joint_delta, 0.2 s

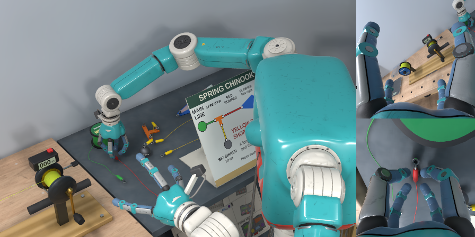R joints 73 44 -89 59 96 -67 -145, 569 -308 28, 0 0 -100, -100 10 0, 26, tips 0 -20 123, 20 0 123, 0 20 123, -20 0 123. L joints 7 56 33 130 -75 56 -102, 394 322 431, 66 -75 -7, -74 -67 5, 126, tips 0 73 123, 73 0 123, 0 -73 123, -73 0 123. Torso joints 527. Base. Camera 278 1261 1258, 4 -82 -57, -100 -3 -3

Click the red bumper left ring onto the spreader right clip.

R490491501487496508495499t500500500i500500500m500500500r500500500 B500500500
